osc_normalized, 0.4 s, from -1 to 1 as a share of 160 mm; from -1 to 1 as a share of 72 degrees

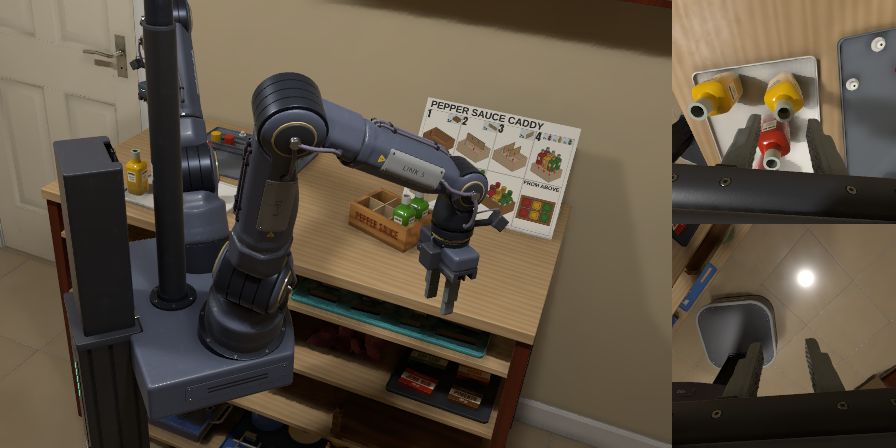R 350 -330 242, 0 0 -100, 0 -100 0, 40. L 120 701 174, 0 0 -100, 90 44 -1, 43. Base. Camera -283 -1138 962, 40 77 -50, 90 -43 7

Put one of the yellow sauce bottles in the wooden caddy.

[0.000, 0.000, 0.000, 0.000, 0.000, 0.000, 0.27, 0.003, -0.007, -0.028, 0.000, 0.000, 0.000, 0.21, 0.000, 0.000, 0.000]
